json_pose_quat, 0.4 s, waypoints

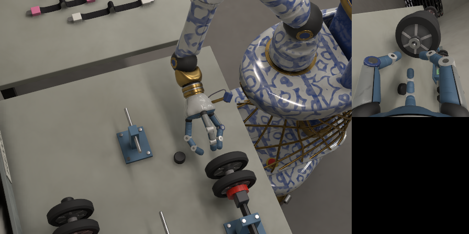R 429 222 77, 5 94 -35, 87 13 47, 44, tips 0 -30 146, 26 15 147, -26 15 147. Base. Camera 810 806 1537, -20 -43 -88, -93 37 3
{"arm": {"position": [0.429, 0.222, 0.077], "rotation": [0.273, -0.427, -0.701, -0.501], "gripper": 0.044, "thumb": [0.000, -0.030, 0.146], "index": [0.026, 0.015, 0.147], "middle": [-0.026, 0.015, 0.147]}, "base": [0.000, 0.000, 0.000]}

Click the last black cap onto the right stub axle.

{"arm": {"position": [0.457, 0.214, 0.069], "rotation": [0.183, -0.484, -0.788, -0.333], "gripper": 0.045, "index": [0.026, 0.015, 0.146]}}
